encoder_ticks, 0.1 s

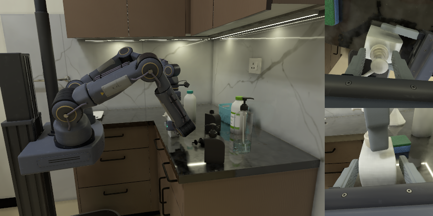R joints 5 63 -7 85 73 69 32, 542 -21 69, 8 97 -21, 100 -8 0, 72. L joints -9 59 34 69 -47 76 -125, 542 -14 126, 0 0 -100, 8 -100 0, 46. Torso joints 494. Base. Camera 182 -1076 411, 27 94 -22, 96 -28 -3
2107,2761,1972,3016,2881,2837,2418,72,1947,2715,2429,2835,1514,2913,621,46,494,0,0,2048

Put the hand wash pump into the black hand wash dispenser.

2137,2736,1958,3022,2852,2871,2424,72,1933,2690,2439,2808,1532,2960,607,46,494,0,0,2048
